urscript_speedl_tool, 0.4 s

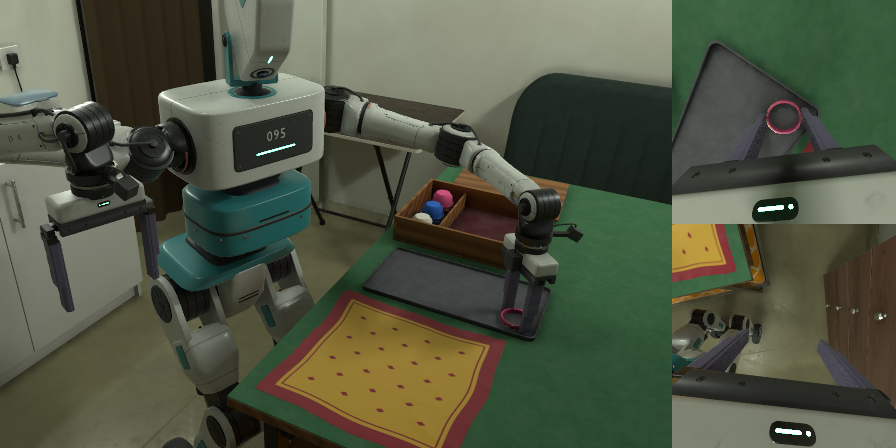R -337 538 793, 0 100 0, -74 0 -68, 128. L 401 749 1026, 0 100 0, 25 0 -97, 64. Base. Camera 766, 1 47 88, 100 -3 0

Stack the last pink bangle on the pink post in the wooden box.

speedl(in_tool([0.000, 0.000, 0.000, 0.00, 0.00, 0.00]), a=5) # right
rq_move(0) # right
speedl(in_tool([0.002, -0.018, -0.174, 0.00, 0.00, 0.00]), a=5) # left
rq_move(133) # left
set_base([0.000, 0.000, 0.000])
